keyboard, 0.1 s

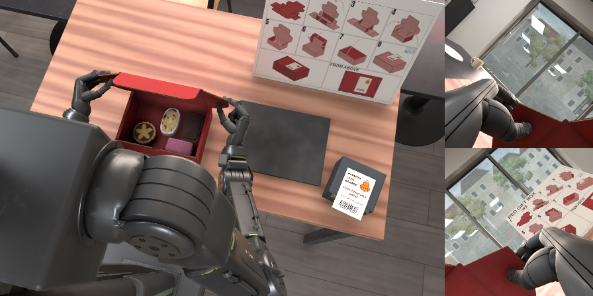R -4 855 384, -58 -4 81, 81 -12 58, 6, tips 13 28 105, 20 47 106, 5 46 105, -8 33 55, -18 33 50. L -295 839 449, 87 -4 48, 49 12 -87, 7, tips 13 -27 105, 18 -47 106, 3 -46 105, -10 -49 102, -23 -53 92. Base. Camera 1812, -1 95 30, 100 1 0

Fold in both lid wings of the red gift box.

R> a4 f1 s4 k1 e3 x3 thumb 1 5 -1 index 0 -5 -1 L> d1 f1 s5 q2 x6 thumb 0 -5 -1 index 0 1 -1 ring 0 3 0
